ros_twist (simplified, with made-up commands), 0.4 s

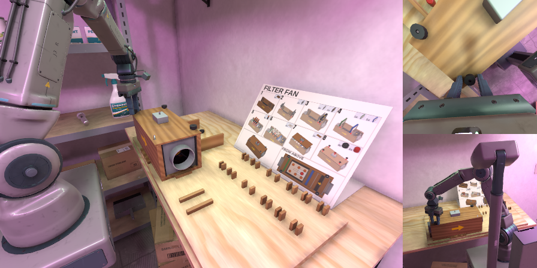R 364 368 175, 1 -1 -100, -65 -76 0, 35. Base. Camera 211 -458 416, 46 78 -42, 85 -53 -4

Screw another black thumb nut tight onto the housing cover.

twist: {linear: {x: -0.001, y: -0.001, z: 0.002}, angular: {x: -0.01, y: 0.01, z: 2.08}}
gripper: {position: 0.035}
cmd_vel: {linear: {x: 0.000, y: 0.000}, angular: {z: 0.000}}
